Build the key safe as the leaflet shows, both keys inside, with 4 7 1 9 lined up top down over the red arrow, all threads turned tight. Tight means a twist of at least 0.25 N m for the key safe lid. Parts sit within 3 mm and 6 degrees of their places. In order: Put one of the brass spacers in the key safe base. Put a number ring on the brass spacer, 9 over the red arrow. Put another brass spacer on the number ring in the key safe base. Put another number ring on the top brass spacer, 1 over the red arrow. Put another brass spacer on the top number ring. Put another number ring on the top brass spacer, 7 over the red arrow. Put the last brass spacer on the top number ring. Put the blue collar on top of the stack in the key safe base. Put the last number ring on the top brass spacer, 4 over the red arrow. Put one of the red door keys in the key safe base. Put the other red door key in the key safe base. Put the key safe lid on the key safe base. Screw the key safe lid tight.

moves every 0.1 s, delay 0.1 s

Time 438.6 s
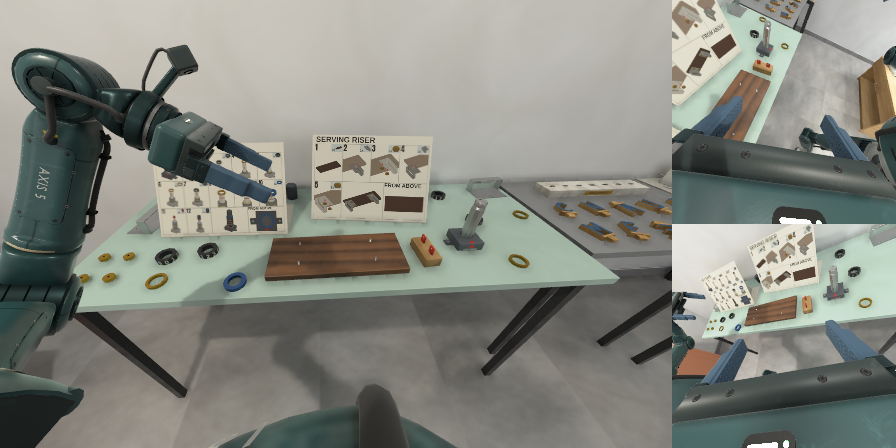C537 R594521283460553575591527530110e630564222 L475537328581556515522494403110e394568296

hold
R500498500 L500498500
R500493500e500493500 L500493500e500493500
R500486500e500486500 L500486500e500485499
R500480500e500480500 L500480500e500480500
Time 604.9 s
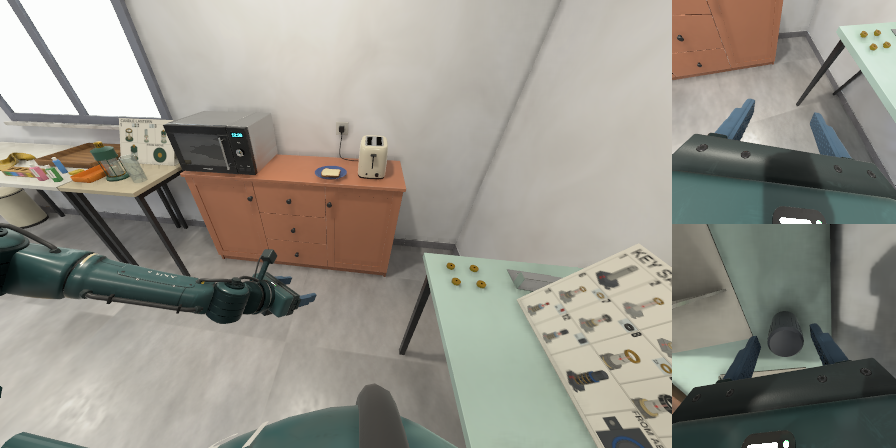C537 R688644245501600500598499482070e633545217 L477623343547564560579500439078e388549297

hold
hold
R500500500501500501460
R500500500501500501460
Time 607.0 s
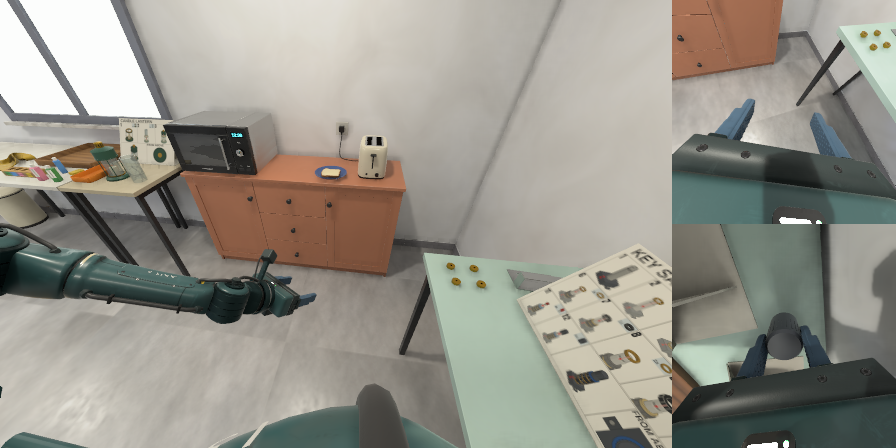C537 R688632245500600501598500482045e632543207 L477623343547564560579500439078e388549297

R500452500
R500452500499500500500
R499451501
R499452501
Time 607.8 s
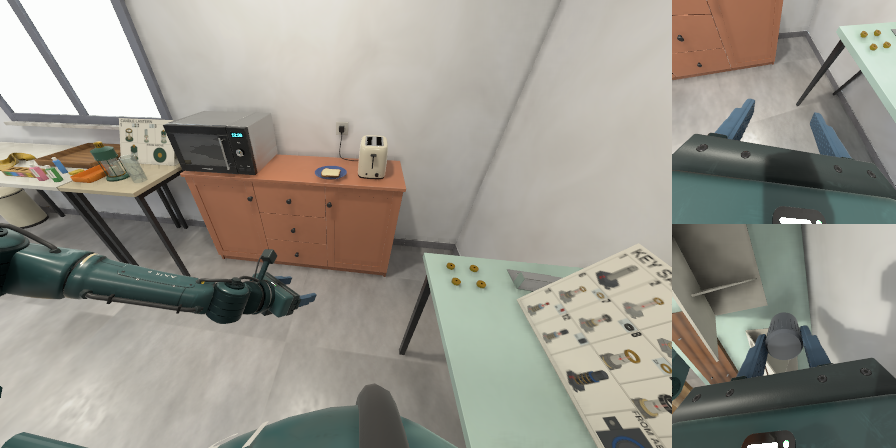C537 R686589244500600500599500488045e629539196 L477623343547564560579500439078e388549297

R480467496500459501500
R478473499500452501500
R477480504500448502500
R476488511499446502500e496489494
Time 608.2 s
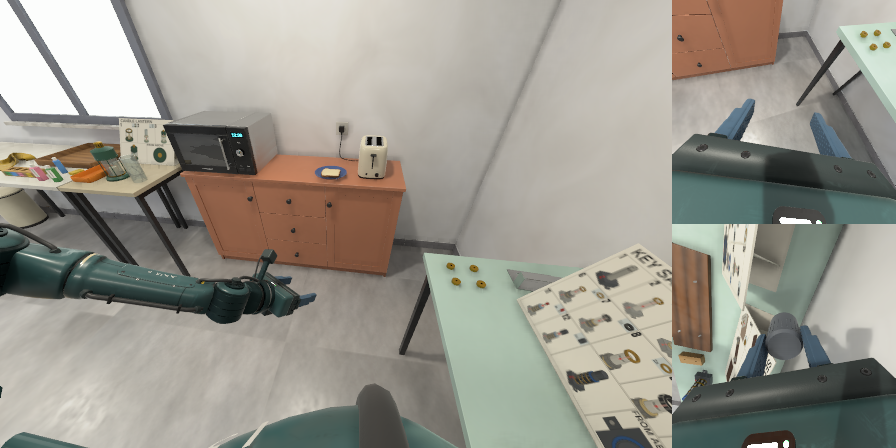C537 R678575242501600501589499545045e626538191 L477623343547564560579500439078e388549297

R474496517499446502500e497487496
R473500521500446502500
R473500522501447502500
R474500522500447501500
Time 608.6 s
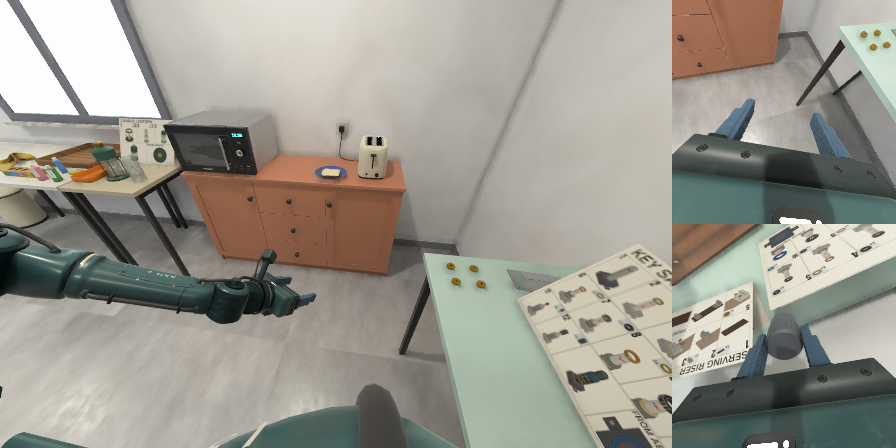C537 R667572249500600500528500596045e625534189 L477623343547564560579500439078e388549297

R474500522500447501500
R474501522500447502500
R475501522500447501500e505506510
R477503524500447501500
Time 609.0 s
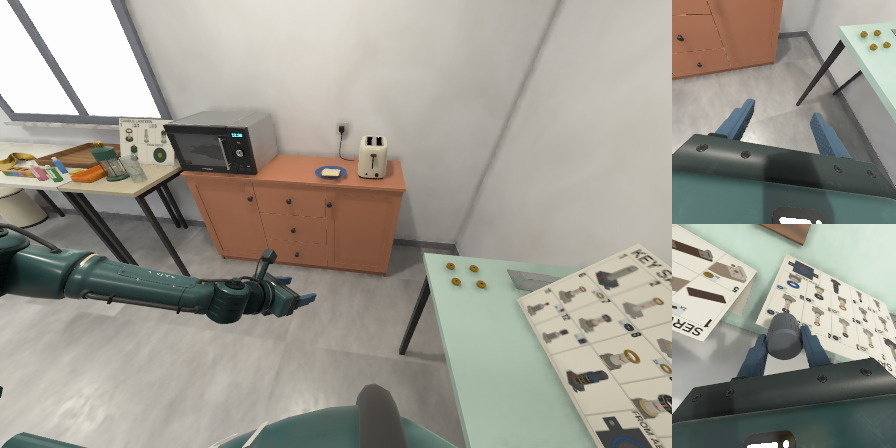C537 R655572259500600500449500586045e627534192 L477623343547564560579500439078e388549297

R480504525499447501500
R481506527499446501500
R482507527500447501500
R483507528500447501500
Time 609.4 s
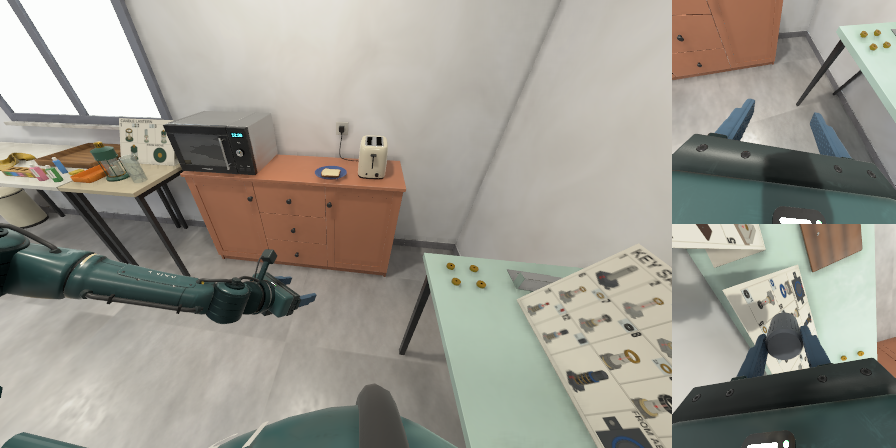C537 R646574270500600500402500522045e630536199 L477623343547564560579500439078e388549297

R483507528500446501500
R483507528500446501500
R483507528500447501500
R483507528500446501500
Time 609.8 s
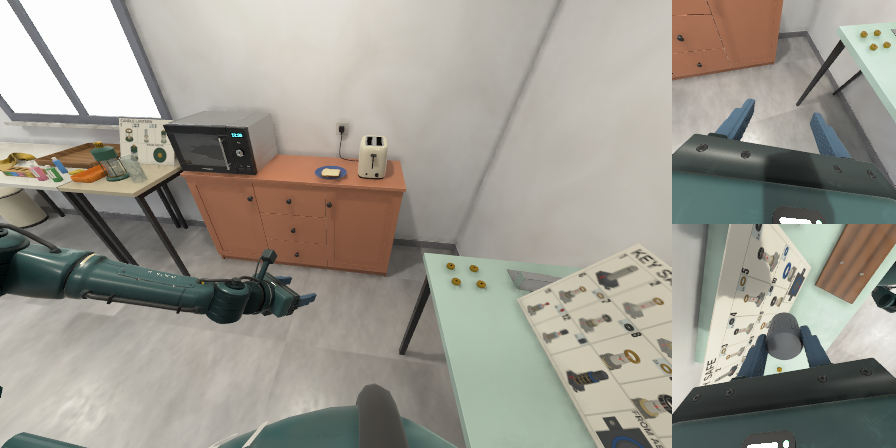C537 R639577282500600500417500444045e632538209 L477623343547564560579500439078e388549297

R483507527500447500500
R483507527500447500500
R482507528499447501500
R483507528499447501500e500503529 Le499500500
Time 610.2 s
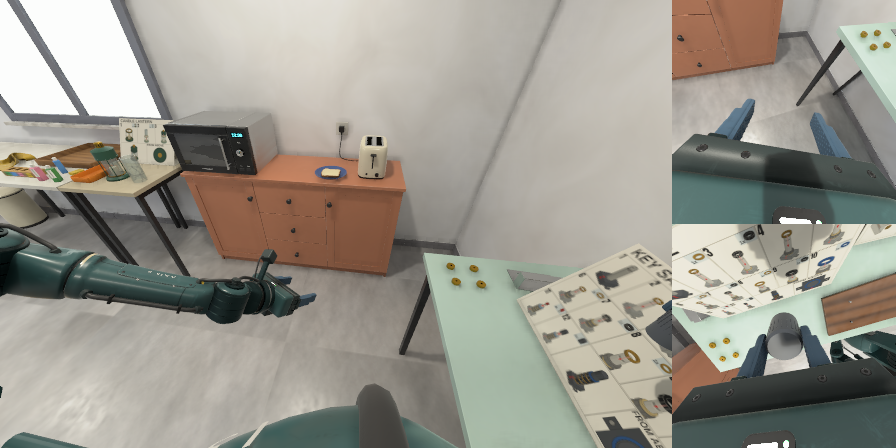C537 R631580294500600500484501401045e634541221 L477623343547564560579500439078e388549297

R482507528500446501500
R483506528501446501500
R483507527500447501500
R484507527500450500500
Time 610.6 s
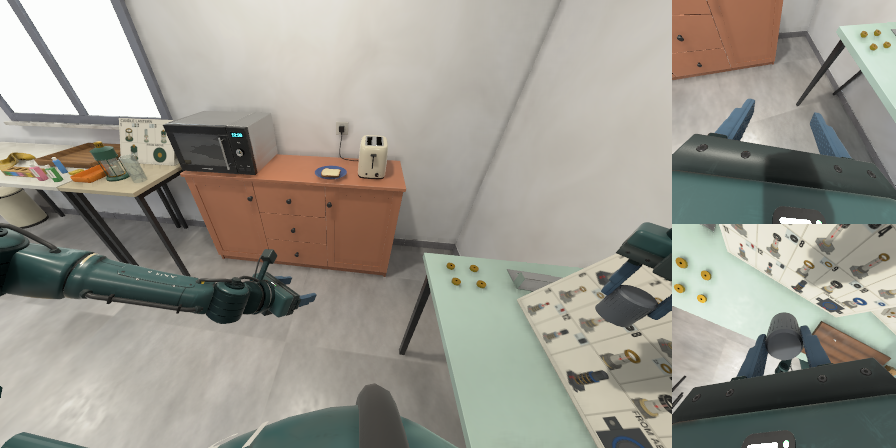C537 R624583307500600500561500421045e633543234 L477623343547564560579500439078e388549297

R484506524500455500500
R488505518500464500500
R493503512500474500500
R497501505500487501500
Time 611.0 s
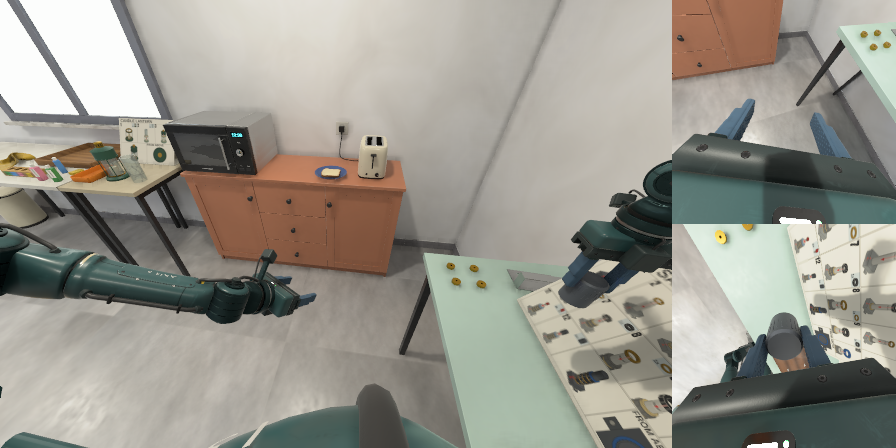C537 R617586317500600500597500476045e631545245 L477623343547564560579500439078e388549297

hold
R500499500500500500500
hold
hold
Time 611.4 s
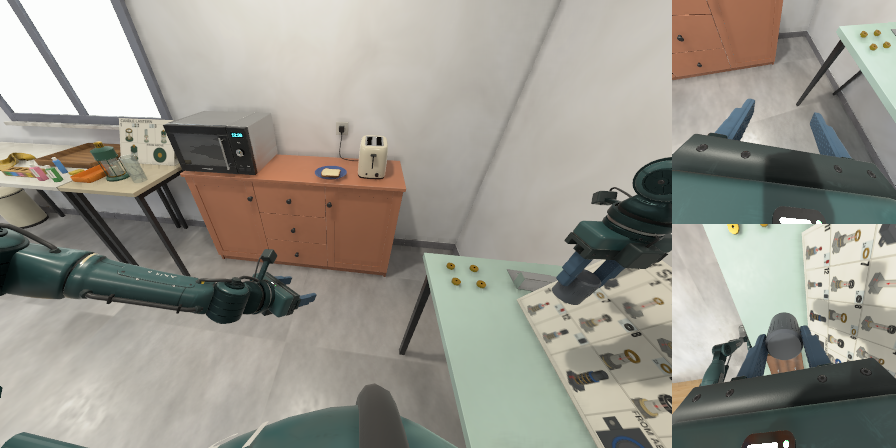C537 R617586319500600500599500487045e631546246 L477623343547564560579500439078e388549297

hold
B499500498
B497501492
B495501484
B492502476
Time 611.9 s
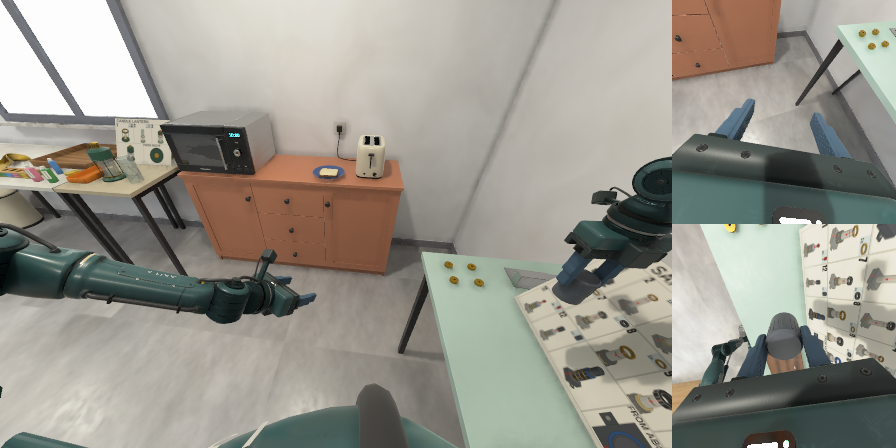C537 R617586319500600500599500487045e630545247 L477623343547564560579500439078e388549296

B489502468
B486503460
B484504453
B482505446
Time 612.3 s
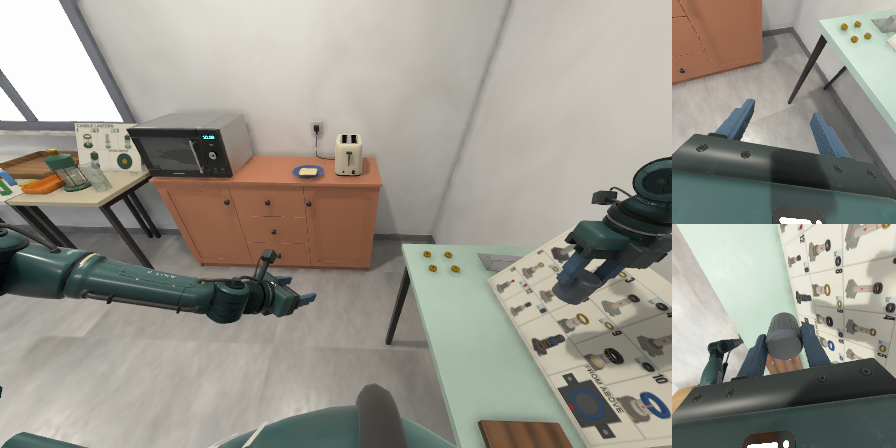C537 R617586319500600500599500487045e630545249 L477623343547564560579500439078e387549295

B480505440
B478506435
B476506430
B475507427
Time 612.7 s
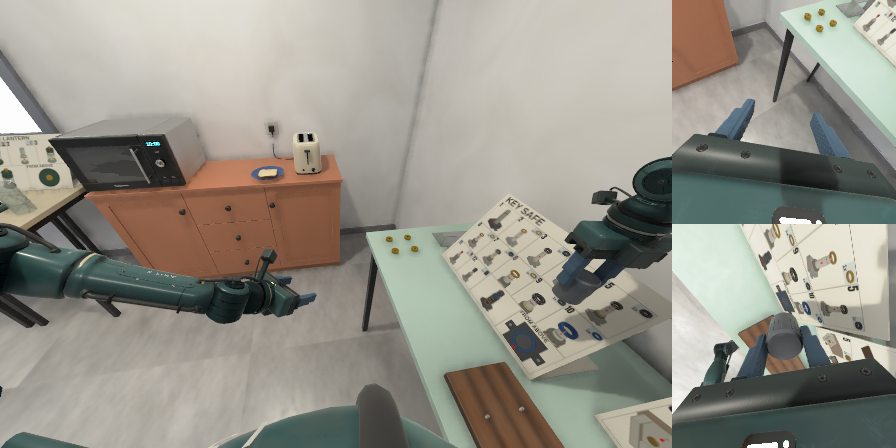C537 R617587319500600500599500487045e630545251 L477623343547564560579500439078e387549295

B474507424
B474507421
B473507420
B473508419
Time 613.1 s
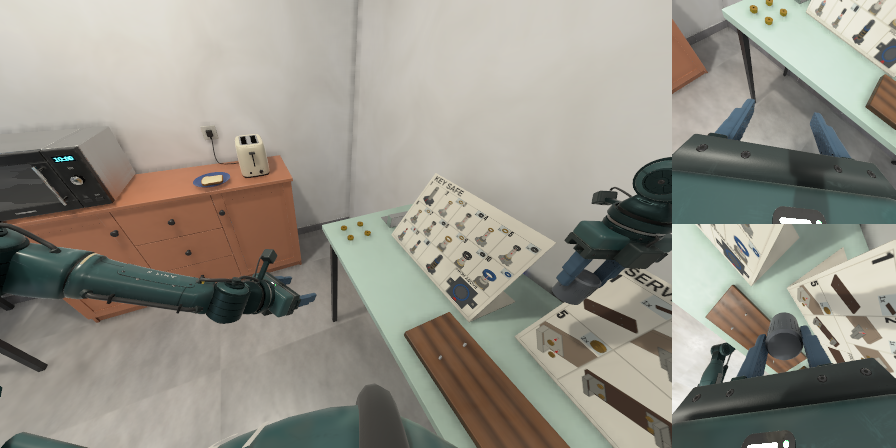C537 R617586319500600500599500487045e630546252 L477623343547564560579500439078e386549295

B473508419
B474507421
B474507422
B474507425
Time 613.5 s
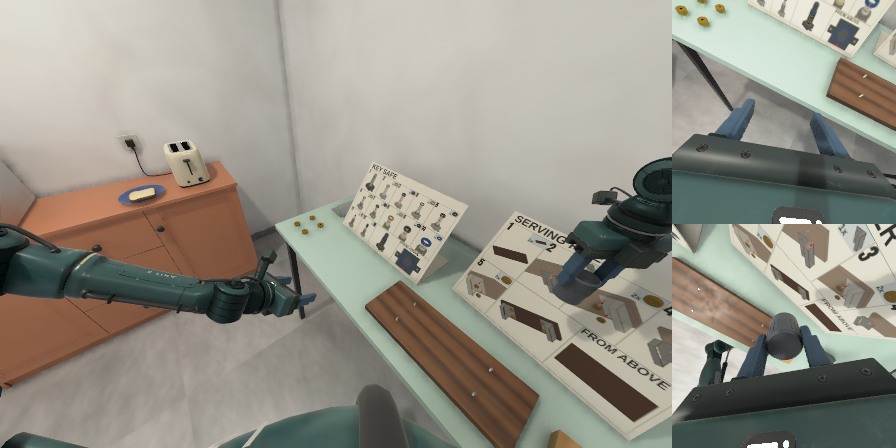C537 R617586319500600501599500487045e630546251 L477623343547564560579500439078e387549295

B475507427
B477506431
B479505437
B481505444
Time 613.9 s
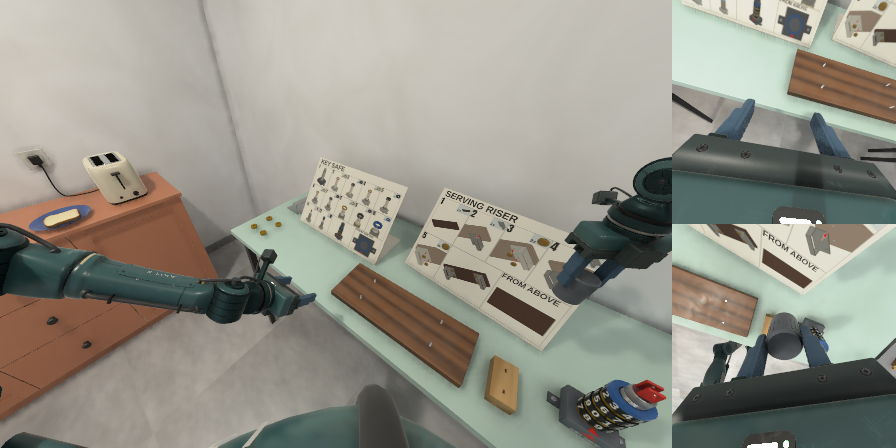C537 R617586319500600501599500487045e630546251 L477623343547564560579500439078e387549295

B484504451
B486504457
B488503464
B490502472
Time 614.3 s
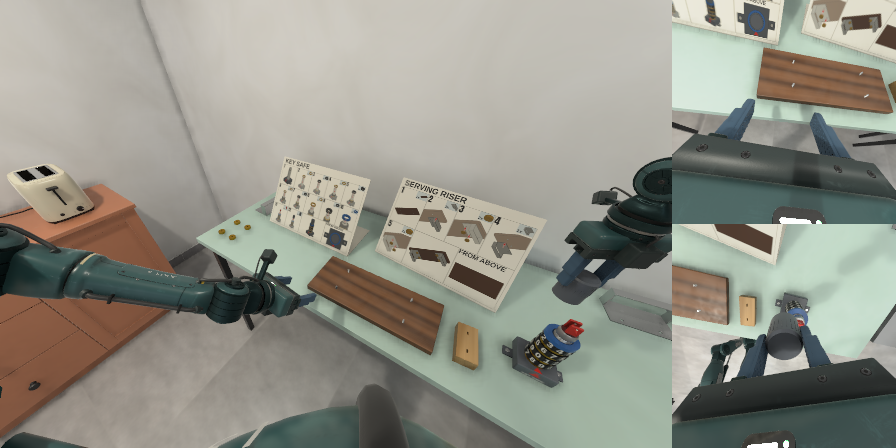C537 R617586319500600501599500487045e630546249 L477623343547564560579500439078e387549296

B493501480
B496501488
hold
hold
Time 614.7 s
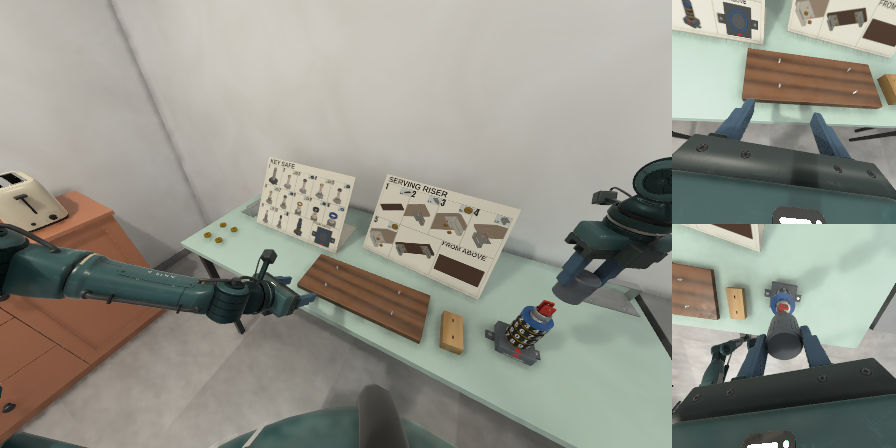C537 R617586319500600501599500487045e630546246 L477623343547564560579500439078e388549297

hold
hold
R500504501
R500508502
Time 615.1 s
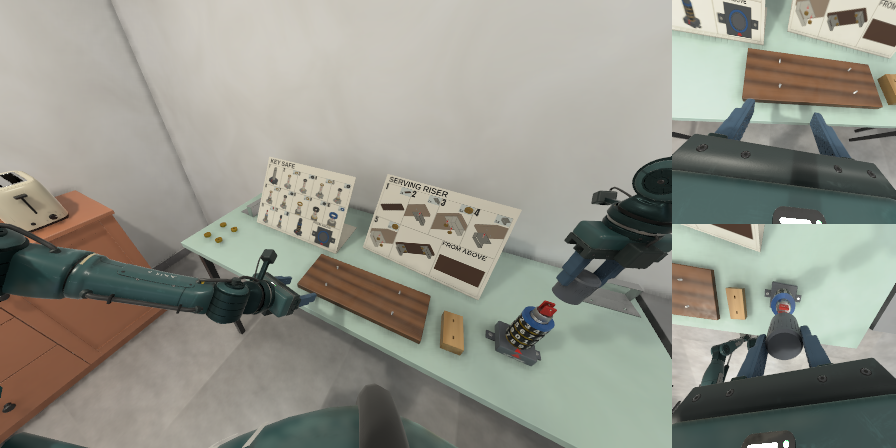C537 R617587319500600500599500487045e630546246 L477623343547564560579500439078e388549297

R500513504
R500515505
R500514504
R500510503
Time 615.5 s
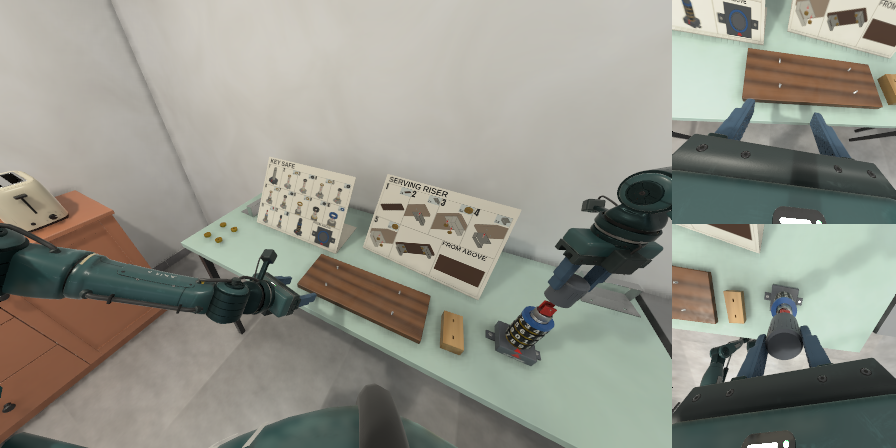C537 R617593320500600500599500487045e630547247 L477623343547564560579500439078e388549297

R499505502
hold
hold
hold
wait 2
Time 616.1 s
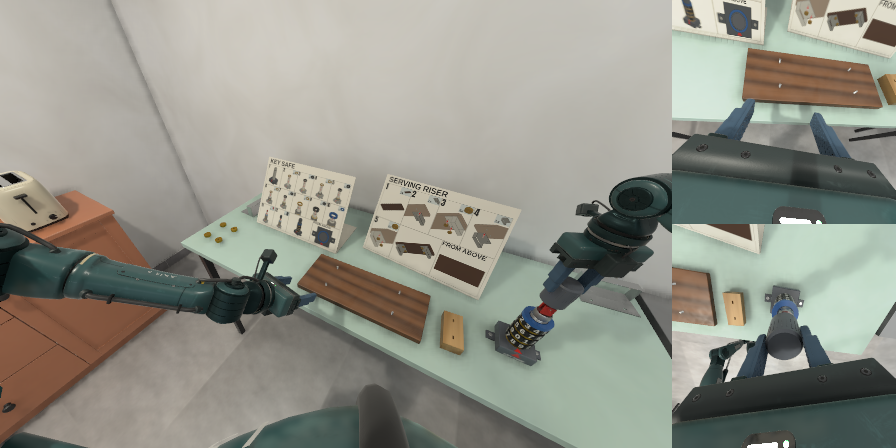C537 R617595321500600500599500487045e630548248 L477623343547564560579500439078e388549297

hold
R501501500
R501503500
R500506499499500500500
R500509499
R500514500
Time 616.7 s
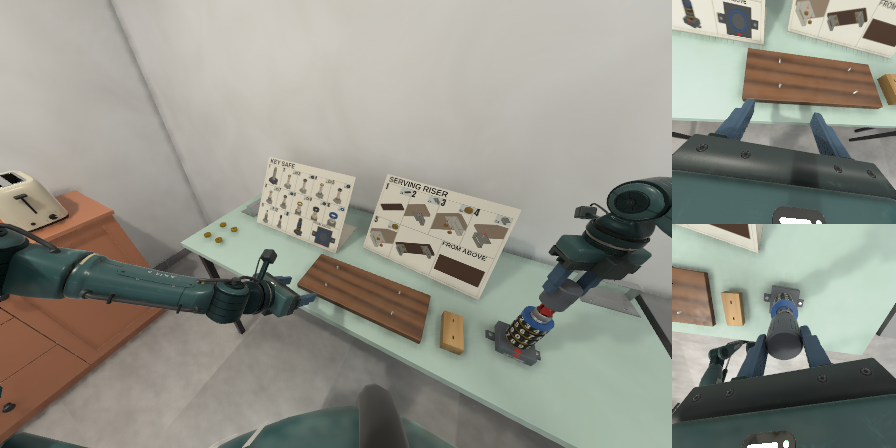C537 R617597321500600500599500487045e630548248 L477623343547564560579500439078e388549297

R500518500
R499518500
R499516500
R500514499
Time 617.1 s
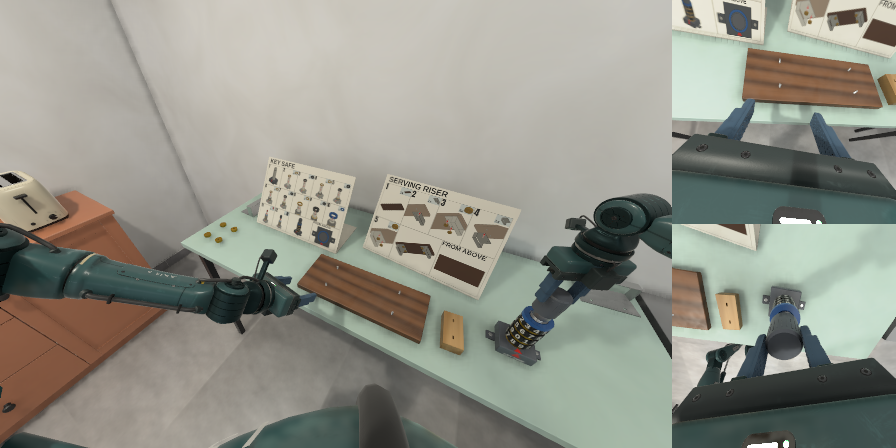C537 R617604321500600499599500487045e630551248 L477623343547564560579500439078e388549297

R500513499
R501516499
R501517498
R501517498
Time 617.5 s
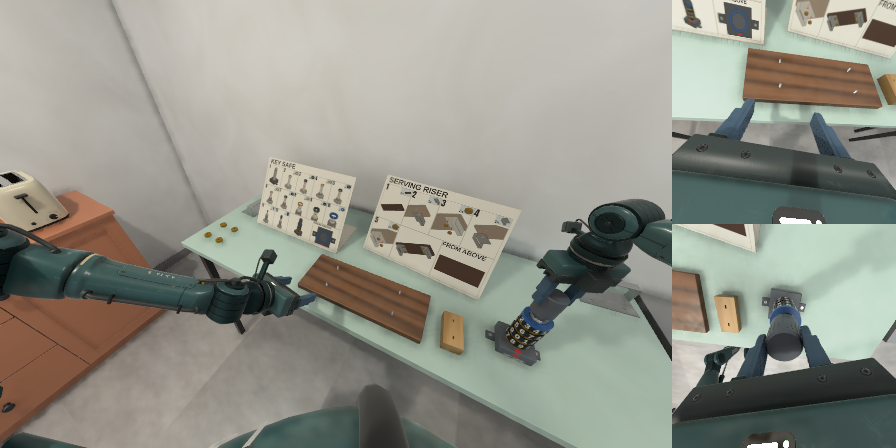C537 R617606322501600501599499487045e630551248 L477623343548564560579499439078e389549297

hold
hold
R501511497
R501506497
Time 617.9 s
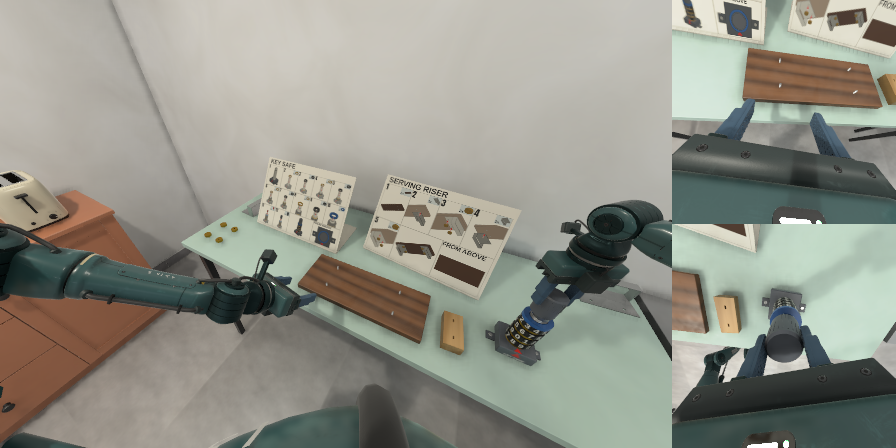C537 R617606322501600501599499487045e630552248 L477623343548564560579499439078e389549297

R501501497499500501500
R502497498
R502496499
R502497500
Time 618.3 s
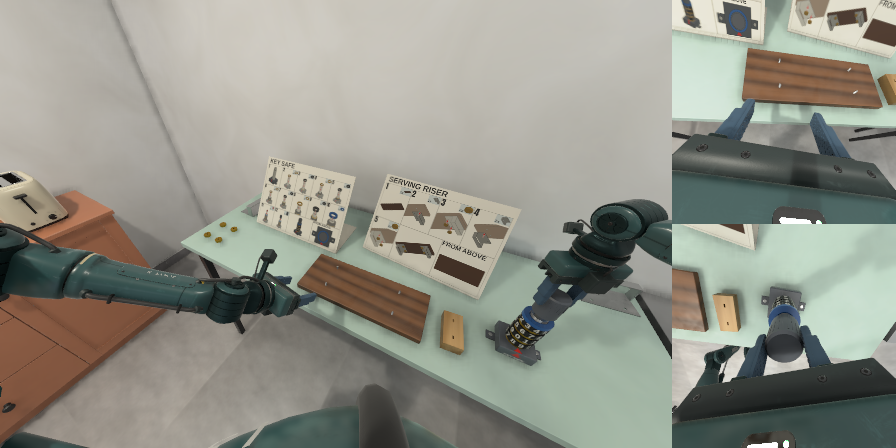C537 R617605321500600500599500487045e629551247 L477623343547564560579500439078e388548297

R501502500
R501505500
R500508500
R500509499
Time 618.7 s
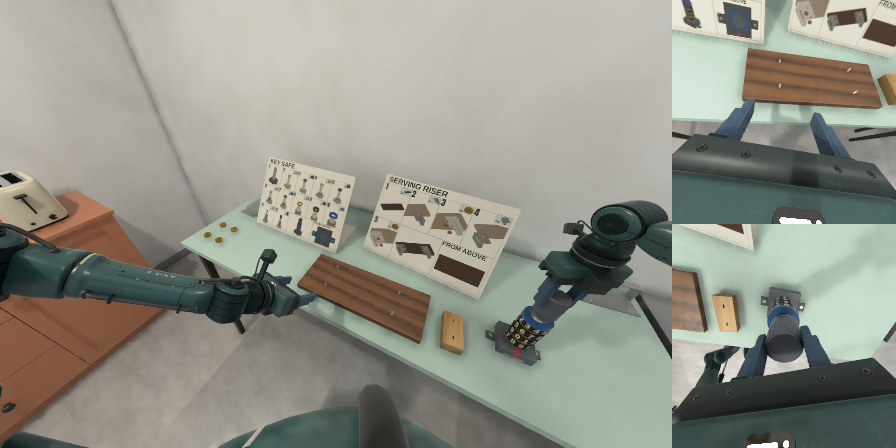C537 R617607321500600500599500487045e630552247 L477623343547564560579500439078e388548297

R500509500
R500506500
R500503500
hold
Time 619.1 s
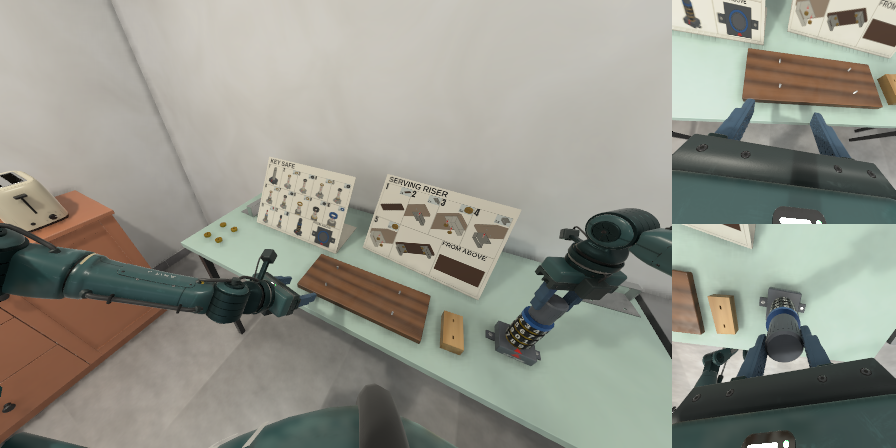C537 R618610321500600500599500487045e629553247 L477623343547564560579500439078e388549297

hold
R500500499
R500500497500504499500
R500500497500522499500
R500500497500542498500e500499501
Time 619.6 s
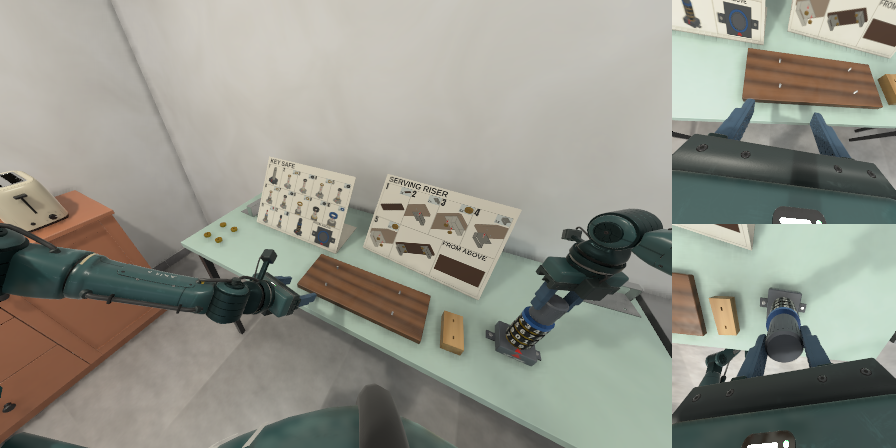C537 R618610321500600500598500480045e629553246 L477623343547564560579500439078e388549296

R500500498500552498500
R500500498500554498500
R500500498500554498500
R499500498500553498500e500499501
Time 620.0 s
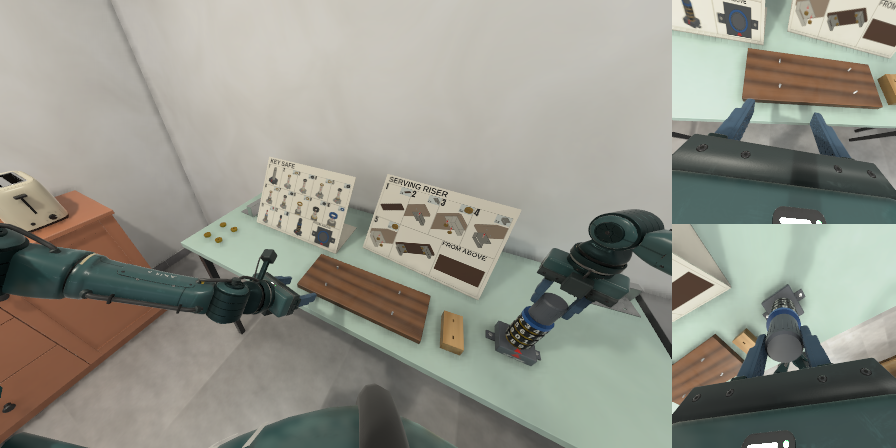C537 R618610321499600501557501418045e630553246 L477623343547564560579500439078e388549297

R499500498499554498500
R499500498499554498500
R499499499500554498500
R499499499500554498500
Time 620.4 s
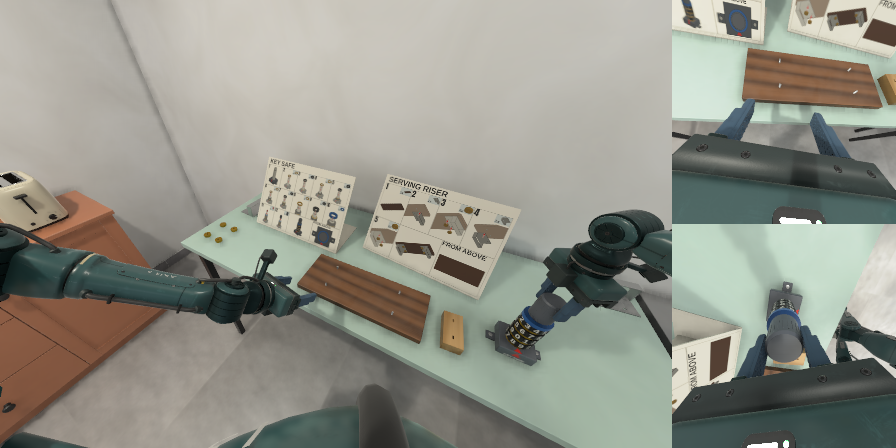C537 R618610320500600500480500402045e630553246 L477623343547564560579500439078e388549297

R499499499500554499500e500499501
R499499500501553499500
R499499500501554498500
R499499500501554498500
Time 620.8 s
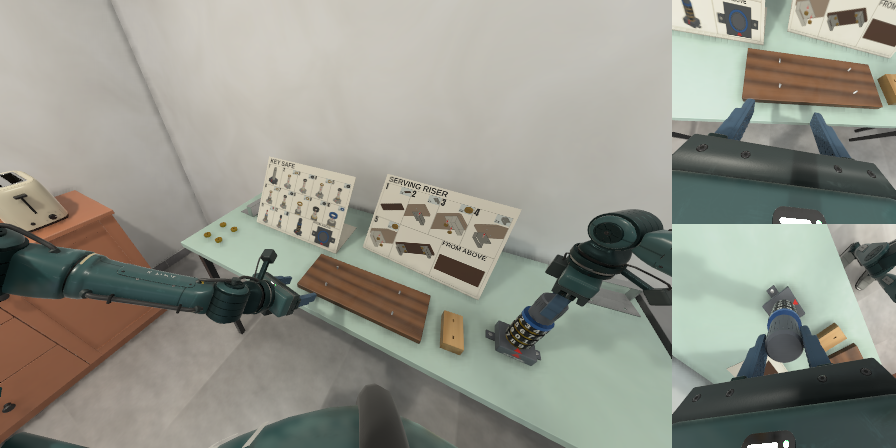C537 R618610320500600499415499447045e629553246 L477623343547564560579500439078e388548297

R500499501501554498500
R500499501501554498500
R501499501501554497500e500499500
R501499501501554497500
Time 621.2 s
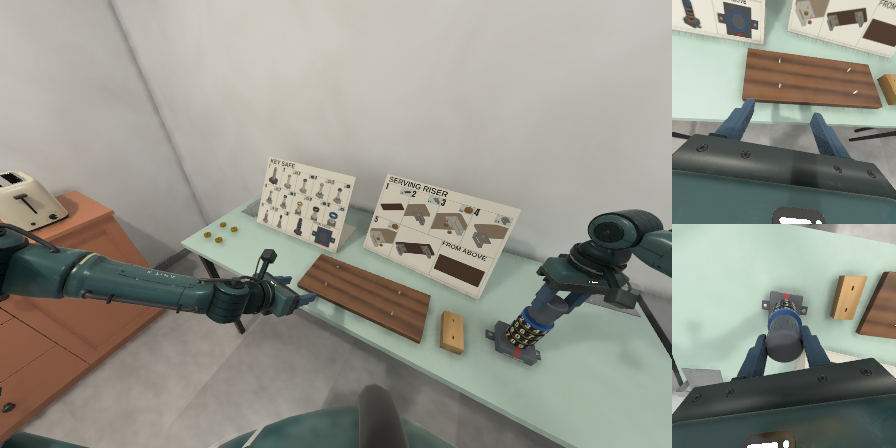C537 R617610320498600499403499525045e629555247 L477623343547564560579500439078e388548297

R501499501501554496500
R502499501501554496500
R502499500500553497500e500499501
R502499500500553497500
